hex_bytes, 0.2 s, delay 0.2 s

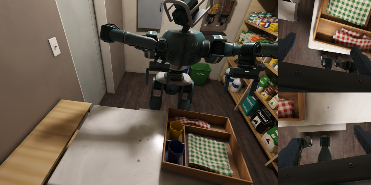R 115 453 688, -5 96 -26, -100 -6 -2, 110. L 506 414 555, -5 93 -36, -98 1 18, 110. Base. Camera 1535, 1 61 79, 100 -2 0

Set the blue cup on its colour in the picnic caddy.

800800800800800800009800800800800800800000800800800
